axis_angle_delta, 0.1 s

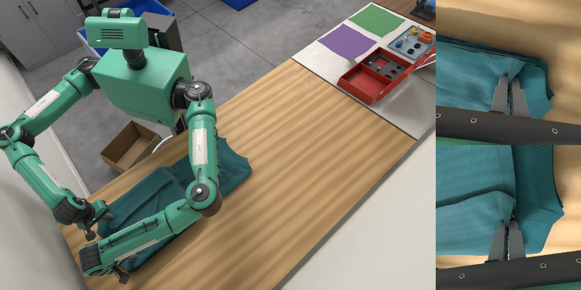R 571 33 895, -20 11 -97, 85 -48 -23, 4. L 663 197 897, -21 12 -97, 84 -49 -24, 4. Base. Camera 652 604 1900, -46 -24 -86, -36 93 -7

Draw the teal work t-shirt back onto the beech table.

right position: -0.1 0.0 0.5; rotation: 0.93 0.09 -0.36 0.1; gripper: 0.0
left position: -0.1 0.1 0.6; rotation: 0.38 -0.93 0.03 0.4; gripper: 0.5
base: 0.0 0.0 0.0
